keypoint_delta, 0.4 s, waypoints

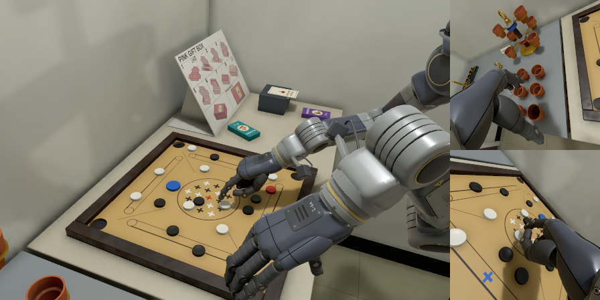R 80 578 670, -16 99 0, -99 -16 3, 0, tips 33 78 95, 29 110 121, 5 41 64, -10 37 59, -22 37 54. L 88 386 295, 0 100 0, 99 0 15, 96, tips 15 12 123, 21 -106 124, 4 -106 125, -13 -107 122, -28 -104 102. Base. Camera 614, 3 54 84, 100 -5 0

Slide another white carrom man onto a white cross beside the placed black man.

R502502498504500500504500500t501501500i500500500m500500501r500500500l500500500 L498501500501500500501500500 B499500500
